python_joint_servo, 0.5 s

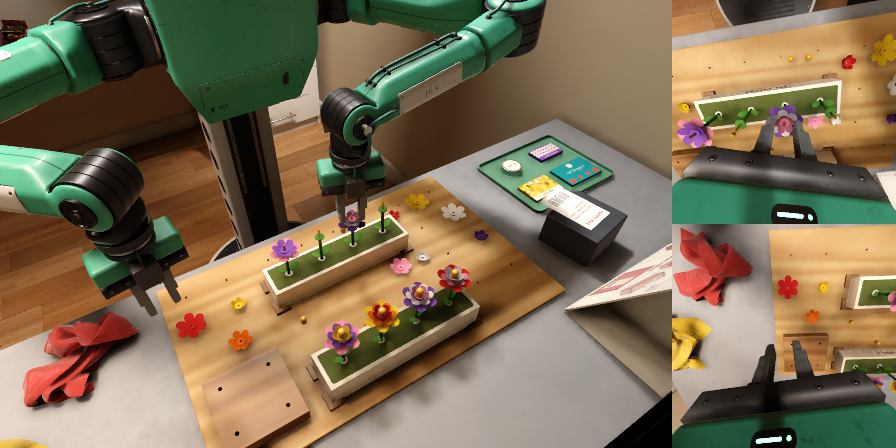R joints 96 60 -95 109 -87 89 -139, 549 -320 204, 0 0 -100, -15 99 0, 25. L joints 91 25 -98 112 88 -82 68, 486 35 147, -1 0 -100, 31 95 0, 26. Torso joints 641. Base. Camera 1005 -261 709, -64 32 -70, 49 87 -5
right.servo_j([1.670, 1.043, -1.660, 1.903, -1.525, 1.552, -2.433])
right.gripper.move(0.025)
left.servo_j([1.594, 0.436, -1.717, 1.946, 1.543, -1.435, 1.192])
left.gripper.move(0.026)
torso.move(0.641)
base.move(0.000, 0.000, 0.000)

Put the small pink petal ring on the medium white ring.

left.servo_j([1.595, 0.435, -1.716, 1.944, 1.545, -1.436, 1.190])
left.gripper.move(0.036)
